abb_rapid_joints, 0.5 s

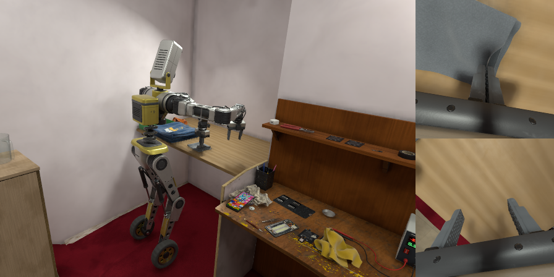R joints 87 80 -89 109 95 -80 -37, 399 -357 980, 7 16 -98, 91 -41 0, 70. L joints 84 -8 -108 88 85 -73 103, 319 -114 865, -1 0 -100, 9 -100 0, 2. Torso joints 443. Base. Camera -772 -1416 1492, 63 71 -32, 76 -65 6
T_ROB_R: MoveAbsJ [87.3,80.0,-89.2,108.8,95.1,-80.3,-37.4], vmax, fine, tool0;
T_ROB_R: g_MoveTo 70.2;
T_ROB_L: MoveAbsJ [84.3,-8.4,-108.1,88.1,85.0,-72.6,103.5], vmax, fine, tool0;
T_ROB_L: g_MoveTo 1.8;
Set_torso [442.6];
Set_base [0.0,0.0,0.0];

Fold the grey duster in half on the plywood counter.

T_ROB_L: MoveAbsJ [84.0,-9.2,-108.0,87.2,85.1,-72.8,103.4], vmax, fine, tool0;
T_ROB_L: g_MoveTo 2.1;
